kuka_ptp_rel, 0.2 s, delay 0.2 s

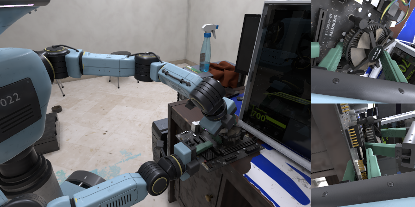R joints 50 -11 -65 50 -148 -5 -81, 576 245 7, 58 82 2, -1 -1 100, 14. L joints 83 30 -83 70 49 -96 6, 621 308 41, 30 49 -82, 43 70 57, 71. Torso joints 62. Camera 608 -245 431, -34 80 -48, 92 38 -3

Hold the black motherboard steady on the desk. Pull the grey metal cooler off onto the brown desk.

R: PTP_REL {A1 0.01, A2 0.47, A3 -0.27, A4 0.19, A5 0.31, A6 2.33, A7 0.06}
R: GRIP(0.0)
L: PTP_REL {A1 0.80, A2 0.14, A3 0.27, A4 0.13, A5 -0.24, A6 -0.57, A7 -0.19}
L: GRIP(60.9)
